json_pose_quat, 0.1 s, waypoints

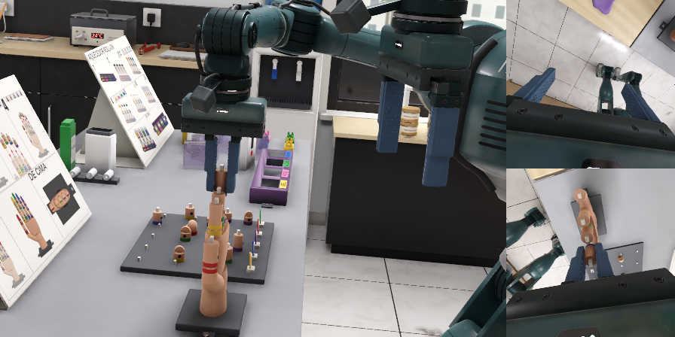R 503 -7 199, -1 0 -100, 96 -28 -1, 17. L 379 340 332, 0 0 -100, 0 -100 0, 110. Base. Camera 684 1033 512, -20 -94 -27, -98 19 7
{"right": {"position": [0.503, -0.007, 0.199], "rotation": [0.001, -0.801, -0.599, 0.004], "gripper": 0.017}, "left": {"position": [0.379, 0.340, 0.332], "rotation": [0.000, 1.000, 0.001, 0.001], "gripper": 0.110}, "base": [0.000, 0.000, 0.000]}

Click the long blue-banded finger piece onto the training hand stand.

{"right": {"position": [0.503, -0.007, 0.184], "rotation": [0.001, -0.799, -0.601, 0.003], "gripper": 0.000}}
